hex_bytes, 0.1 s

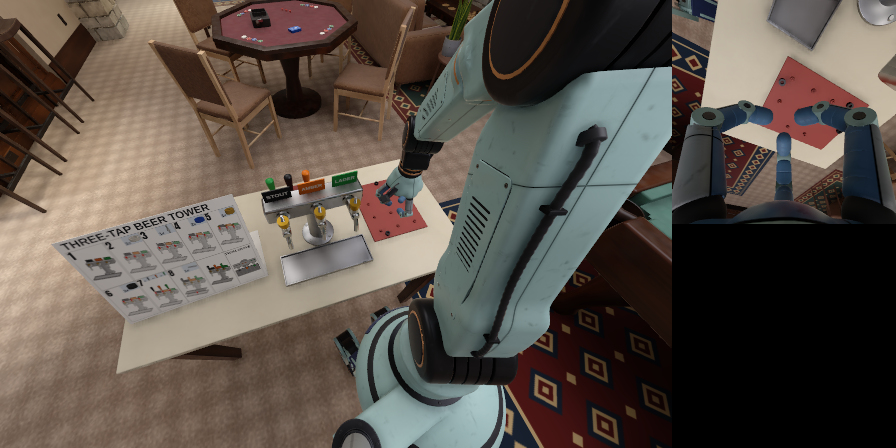R 183 554 408, 0 100 0, -27 0 96, 27, tips 0 -22 133, 18 11 132, -19 11 133. Base. Camera 741, 0 85 53, 100 0 0

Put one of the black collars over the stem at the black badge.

7E77F19067EC803599CE8800800800800800800800800800800800800
